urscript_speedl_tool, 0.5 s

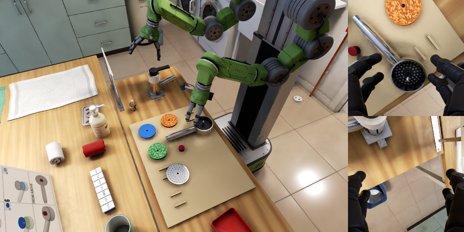R -161 658 1017, -32 95 -7, -94 -32 -7, 126, tips 18 -74 147, 18 74 147, -18 74 147, -18 -74 147. L 81 732 659, -15 99 -3, 34 8 94, 79, tips 18 48 147, 18 -48 147, -18 -48 147, -18 48 147. Camera 825, -1 75 66, 100 2 0

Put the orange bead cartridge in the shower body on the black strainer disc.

speedl(in_tool([0.000, 0.000, 0.001, 0.00, 0.00, 0.00]), a=5) # right
rq_move(0) # right
set_thumb([0.000, 0.000, 0.000]) # right
set_index([0.000, 0.000, 0.000]) # right
set_middle([0.000, 0.000, 0.000]) # right
set_ring([0.000, 0.000, 0.000]) # right
speedl(in_tool([0.155, -0.003, 0.032, 0.23, 0.42, 0.00]), a=5) # left
rq_move(95) # left
set_thumb([0.000, 0.000, 0.000]) # left
set_index([0.000, 0.000, 0.000]) # left
set_middle([0.000, 0.000, 0.000]) # left
set_ring([0.000, 0.000, 0.000]) # left
